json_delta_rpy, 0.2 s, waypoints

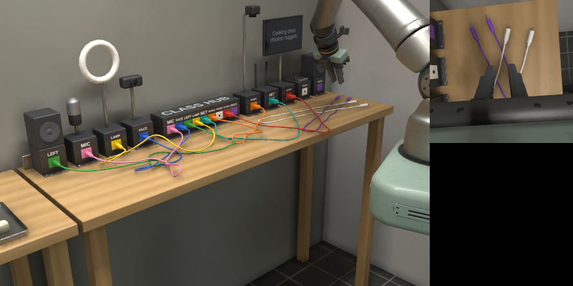R 448 -540 103, -12 -45 -88, -95 30 -2, 20. Camera -73 1084 497, 50 -79 -35, -85 -53 -3

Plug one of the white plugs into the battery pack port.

{"arm": {"position": {"x": -35.0, "y": -71.7, "z": -48.6}, "rotation": {"roll": 0.5, "pitch": 1.2, "yaw": -16.1}}}
